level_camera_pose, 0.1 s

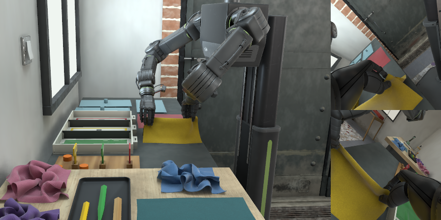R -48 423 1430, 0 100 -2, 14 -2 -99, 0, tips 13 29 104, 16 40 105, 4 39 106, -10 39 102, -23 40 92. L 129 409 1456, 1 100 2, 11 2 -99, 0, tips 15 -39 102, 17 -52 104, 3 -40 106, -10 -41 102, -23 -43 92. Base. Camera 501, 1 25 97, 100 -3 0
R488606607500600498514498401000t500500500i500500500m500500500r500500500l500500500 L532602614501600502511502401000t500500500i500500500m500500500r500500500l500500500 B500500500

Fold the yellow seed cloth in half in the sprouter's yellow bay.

R488600608500600498513498401000t501514496i500490496m499495498 L532597614503600502511502401000t499493497i501503499m501506497l500499500
